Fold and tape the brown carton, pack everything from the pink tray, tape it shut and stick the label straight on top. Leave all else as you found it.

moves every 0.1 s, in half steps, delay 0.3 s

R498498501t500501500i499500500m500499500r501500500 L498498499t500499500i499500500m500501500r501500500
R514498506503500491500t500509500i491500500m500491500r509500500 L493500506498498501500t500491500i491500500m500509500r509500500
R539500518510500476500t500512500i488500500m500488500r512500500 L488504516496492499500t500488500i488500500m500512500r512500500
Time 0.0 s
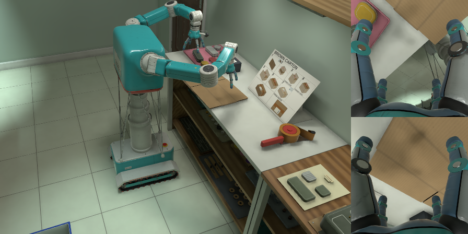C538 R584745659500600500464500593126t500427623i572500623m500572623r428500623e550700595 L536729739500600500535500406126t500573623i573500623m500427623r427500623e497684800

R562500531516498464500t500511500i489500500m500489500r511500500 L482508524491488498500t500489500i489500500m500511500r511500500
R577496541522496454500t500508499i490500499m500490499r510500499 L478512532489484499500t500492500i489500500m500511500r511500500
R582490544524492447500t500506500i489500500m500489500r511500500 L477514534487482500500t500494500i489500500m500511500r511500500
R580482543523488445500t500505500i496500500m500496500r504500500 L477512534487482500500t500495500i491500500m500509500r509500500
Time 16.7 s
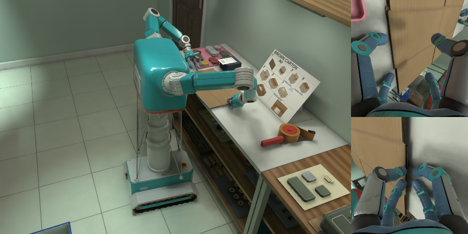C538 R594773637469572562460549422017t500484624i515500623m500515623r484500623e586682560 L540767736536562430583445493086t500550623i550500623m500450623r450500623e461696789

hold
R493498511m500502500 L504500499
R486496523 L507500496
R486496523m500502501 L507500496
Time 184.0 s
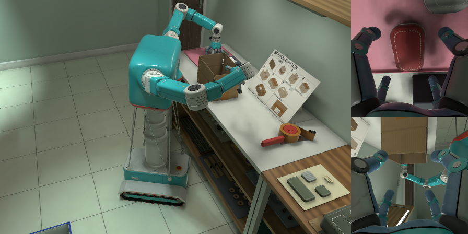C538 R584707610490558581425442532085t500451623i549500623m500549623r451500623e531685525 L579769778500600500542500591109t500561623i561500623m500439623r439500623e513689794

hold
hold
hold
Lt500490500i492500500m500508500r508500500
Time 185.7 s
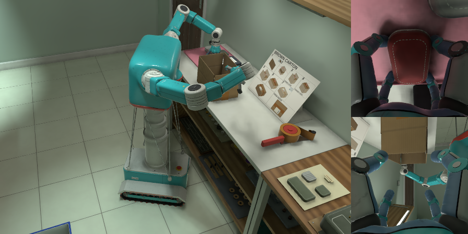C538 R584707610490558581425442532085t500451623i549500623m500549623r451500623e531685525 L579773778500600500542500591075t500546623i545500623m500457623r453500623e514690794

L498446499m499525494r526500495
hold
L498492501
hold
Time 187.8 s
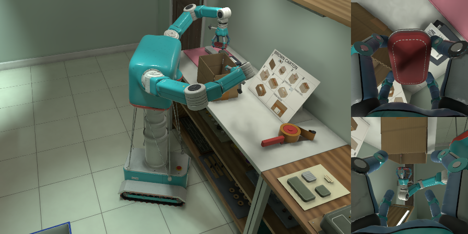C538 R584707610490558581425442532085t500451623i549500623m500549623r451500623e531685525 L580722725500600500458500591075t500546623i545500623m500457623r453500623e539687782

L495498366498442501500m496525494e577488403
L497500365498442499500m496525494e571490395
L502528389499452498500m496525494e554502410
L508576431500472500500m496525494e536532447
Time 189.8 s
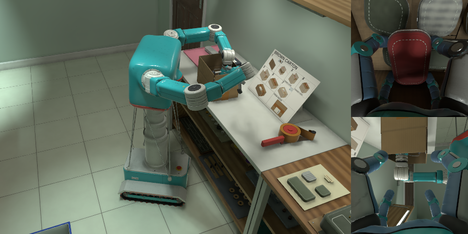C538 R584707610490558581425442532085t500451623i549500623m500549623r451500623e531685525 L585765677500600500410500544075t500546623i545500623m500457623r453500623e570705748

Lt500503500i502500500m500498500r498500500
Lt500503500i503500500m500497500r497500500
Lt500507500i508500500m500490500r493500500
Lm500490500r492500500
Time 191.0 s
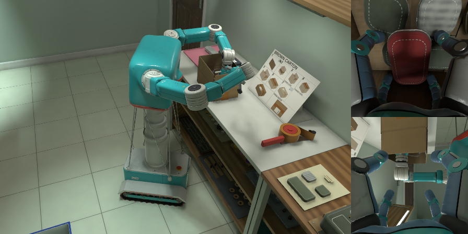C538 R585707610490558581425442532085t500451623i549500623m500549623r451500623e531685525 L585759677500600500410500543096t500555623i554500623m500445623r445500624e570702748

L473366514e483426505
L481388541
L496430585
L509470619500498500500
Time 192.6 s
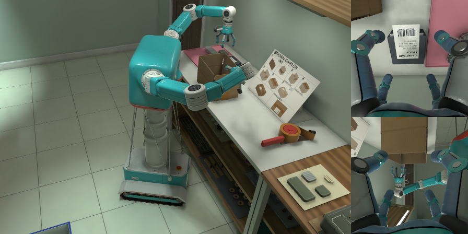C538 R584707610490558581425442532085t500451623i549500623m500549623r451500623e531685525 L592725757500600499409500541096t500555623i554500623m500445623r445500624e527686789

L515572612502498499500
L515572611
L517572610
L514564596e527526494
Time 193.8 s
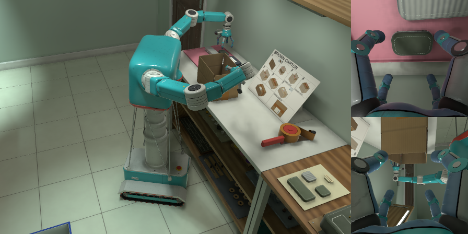C538 R584707610490558581425442532085t500451623i549500623m500549623r451500623e531685525 L600754809500600500408500540096t500555623i554500623m500445623r445500624e530696790

L500524508500496500500
L502536512500496500500
L502542512502496499500
L498546509
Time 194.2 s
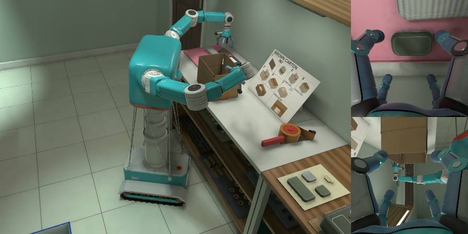C538 R584707610490558581425442532085t500451623i549500623m500549623r451500623e531685525 L601758810500600500408500538103t500558624i558500624m500442624r442500624e531697789

L499544504
L499534502
L498522501
L496510499
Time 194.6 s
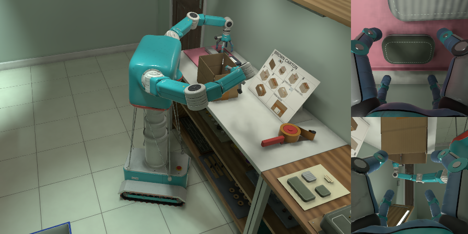C538 R584707610490558581425442532085t500451623i549500623m500549623r451500623e531685525 L601767812500600500407500537105t500559624i559500623m500441624r442500624e533702789

L493502498
L493506498
L498514499
L500510500
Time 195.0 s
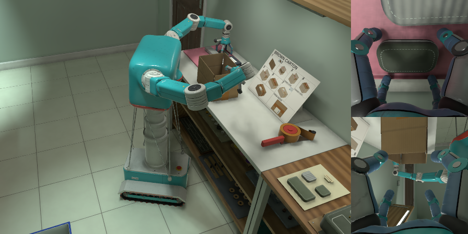C538 R584707610490558581425442532085t500451623i549500623m500549623r451500623e531685525 L600771811500600500407500537105t500559624i559500623m500441624r442500624e532703789

hold
hold
Lt500495500i497500500m500503500r503500500
L498498501t500487500i489500500m500511500r511500500
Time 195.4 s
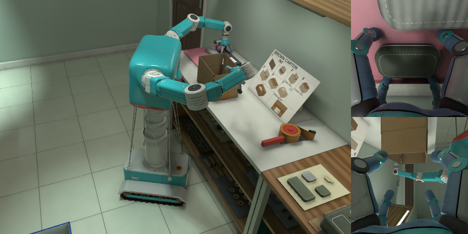C538 R584707610490558581425442532085t500451623i549500623m500549623r451500623e531685525 L600773811500600500407500537105t500559624i559500623m500441624r442500624e533704789

Li489500500
Li489500500m500511500r511500500
Li488500500m500511500r511500500
Lt500498500i489500500m500511500r510500500
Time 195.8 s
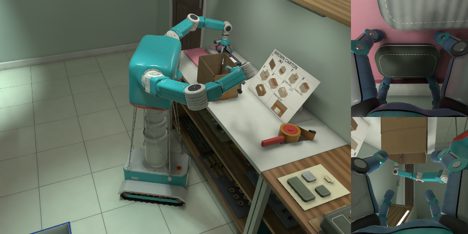C538 R584707610490558581425442532085t500451623i549500623m500549623r451500623e531685525 L600773811500600500407500537087t500548624i552500623m500449624r449500624e533704789

Lt500505500i496500500m500503500r503500500
Lt500498500i487500499m500512498r512500498
Lt500490499i477500496m500522496r522500495
Lt500487499i474500495m500525495r524500495
L500496500i474500495
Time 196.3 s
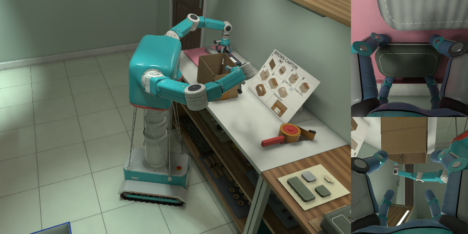C538 R584707610490558581425442532085t500451623i549500623m500549623r451500623e531685525 L600773811500600500407500537081t500549624i547500623m500454624r455500624e533704789

L500484500m500523495
L500468500
L498448499
L498438499
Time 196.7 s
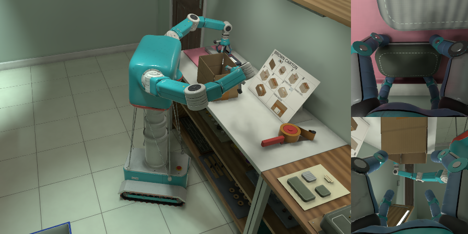C538 R584707610490558581425442532085t500451623i549500623m500549623r451500623e531685525 L600772811500600500407500537078t500547624i547500623m500456623r457500623e533704789

L498456501
hold
hold
hold
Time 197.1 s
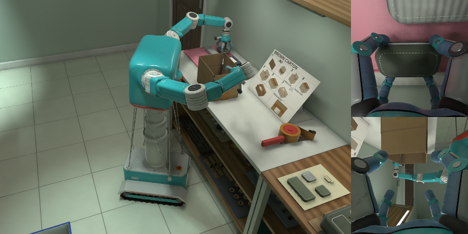C538 R584707610490558581425442532085t500451623i549500623m500549623r451500623e531685525 L600762811500600500407500537078t500547624i547500623m500456623r457500623e531700790

L495466483
L492432467
L491404455
L488394445498496501500e477456501
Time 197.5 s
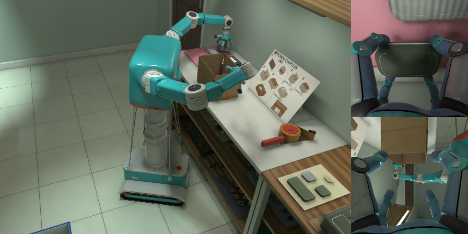C538 R585707610490558581425442532085t500451623i549500623m500549623r451500623e531685525 L600760810500600500407500537078t500547624i547500623m500456623r457500623e530698790

L487396437498486501500e483460499
L487408429498474501500e485470498
L486428425498458501500
L486444425498448501500
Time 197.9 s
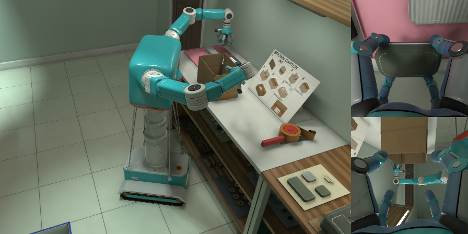C538 R584707610490558581425442532085t500451623i549500623m500549623r451500623e531685525 L598741800500600500406500534078t500547624i547500623m500456623r457500623e525689790

L485452417500444500500
L482460407500444500500
L478474394498448501500m501523495
L475488384498454499500m501523496
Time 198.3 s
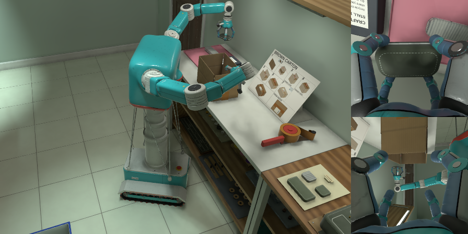C538 R584707610490558581425442532085t500451623i549500623m500549623r451500623e531685525 L595725781500600500400500497078t500547624i547500623m500456623r457500623e524686790

L473496376498458501500m501523496
L473498375498460501500m502523495
L473498375498458501500m502523495e538494480
L473498376498458501500m502523495
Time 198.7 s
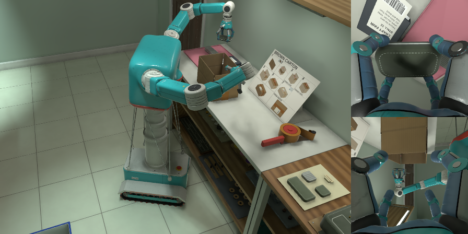C538 R584707610490558581425442532085t500451623i549500623m500549623r451500623e531685525 L590722760500600501406500466078t500547624i547500623m500456623r457500623e526685789

L473496375498458501500m502523495
L471496375498458501500m502523495
L471498375500458500500m502523496
L471498377500458500500m502523496
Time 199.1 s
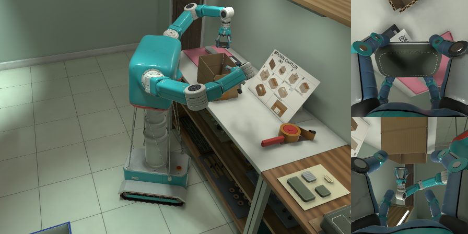C538 R584707610490558581425442532085t500451623i549500623m500549623r451500623e531685525 L584722729500600500423500436078t500547624i547500623m500456623r457500623e537684783

L472504379498460501500m502523495e567486430
L475518389498462501500m502523495
L487560435500474500500m502523495
L500602485500488500500m502523495
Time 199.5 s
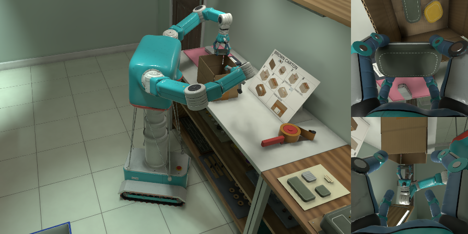C538 R584707610490558581425442532085t500451623i549500623m500549623r451500623e531685525 L577723702500600500446500416078t500547624i547500623m500456623r457500623e552682769

L507622515m502523495
L508616520498500499500m502523495
L507590517m502523495
L506564513m503523496
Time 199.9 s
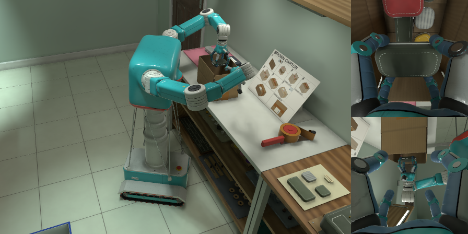C538 R584707610490558581425442532085t500451623i549500623m500549623r451500623e531685525 L577742695499600501456500410078t500547624i547500623m500456623r457500623e558690765

L504548507m503523496
L501540502m503523495
L498532501m503523495
L498524501m503523495
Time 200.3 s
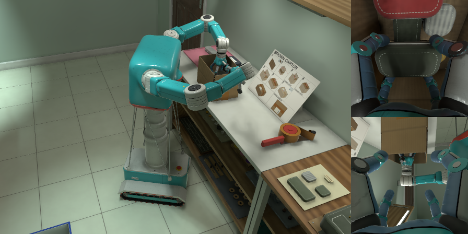C538 R584707610490558581425442532085t500451623i549500623m500549623r451500623e531685525 L578758698500600500456500410078t500547624i547500623m500456623r457500623e558698767

L498512501m503523495
L498502501m503523495
Lm503523495
Lm503523495
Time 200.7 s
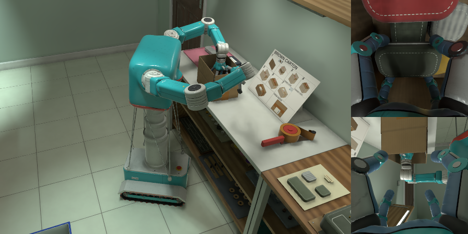C538 R584707610490558581425442532085t500451623i549500623m500549623r451500623e531685525 L578765698500600500456500410078t500547624i547500623m500456623r457500623e559701767

Lt500491499i480500497m502517497r517500497
Lt500497500i493500500m501506500r506500500
Lt500501500i501500500m500499500r499500500
Lt500502500i502500500m500498500r498500500
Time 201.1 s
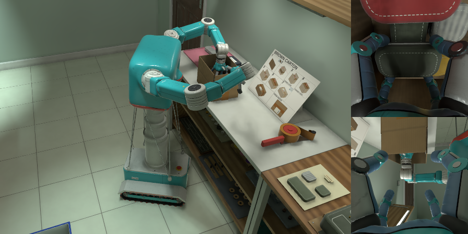C538 R584707610490558581425442532085t500451623i549500623m500549623r451500623e531685525 L578765698500600499456499410078t500547624i547500623m500456623r457500623e559701768

Lt500503500i503500500m500497500r497500500
Lt500504500i504500500m500496500r496500500
Lt500508500i508500500m500490500r489500500
Lt500505500i506500500m500492500r491500500
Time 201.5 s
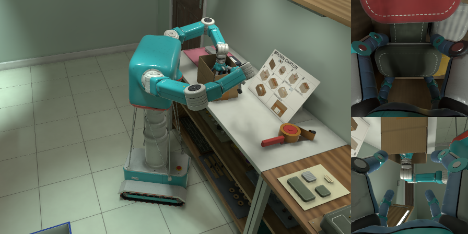C538 R584707610490558581425442532085t500451623i549500623m500549623r451500623e531685525 L578765698500600500456500410083t500549623i550500623m500453623r455500623e559702767

Li503500500
hold
L498492501
L498462499e500476500
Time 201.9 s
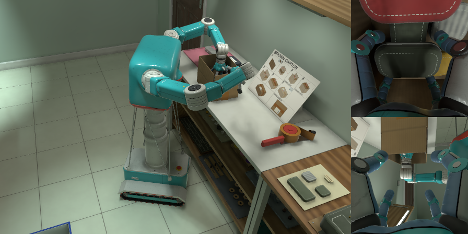C538 R584707610490558581425442532085t500451623i549500623m500549623r451500623e531685525 L578765698500600500456500410097t500555624i556500623m500445623r446500623e559702767

L497426497e494456502
L495394491
L490378488
L488370483
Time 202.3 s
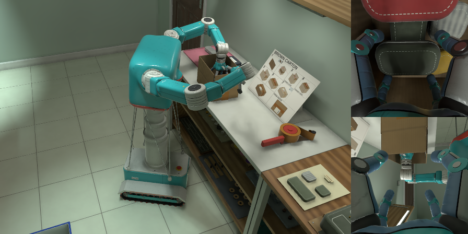C538 R585707610490558581425442532085t500451623i549500623m500549623r451500623e531684525 L578759698500600500456500410097t500555624i556500623m500445623r445500623e558697767

L485376486
L487406527
L492440576500498500500
L496474610
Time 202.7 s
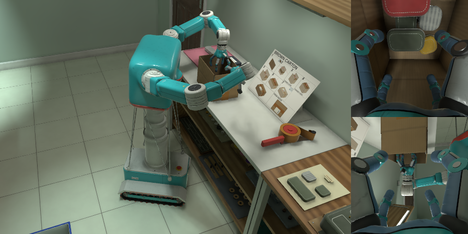C538 R584707610490558581425442532085t500451623i549500623m500549623r451500623e531685524 L576734695500600500456500410097t500555624i556500623m500445623r445500623e557684765

L498496626500498500500
L499504630
L499504628500498500500
L499502628
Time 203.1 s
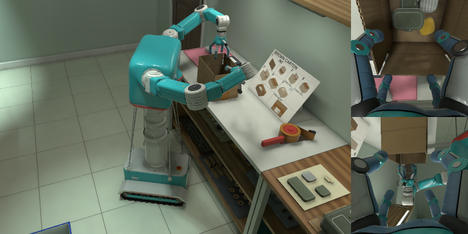C538 R584707610490558581425442532085t500451623i549500623m500549623r451500623e531685525 L575723716500600500457500410097t500555624i556500623m500445623r445500623e542682779

L497500628502498499500
L498498630
L499498630502498499500
L499504630
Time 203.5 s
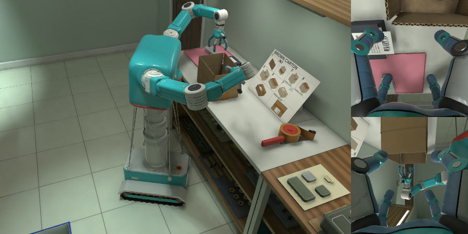C538 R584707610490558581425442532085t500451623i549500623m500549623r451500623e531685525 L575724744500600499459499409097t500555624i556500623m500445623r445500623e520682790

L499514628502498499500
L497534620
L498554611
L499566609502498501500
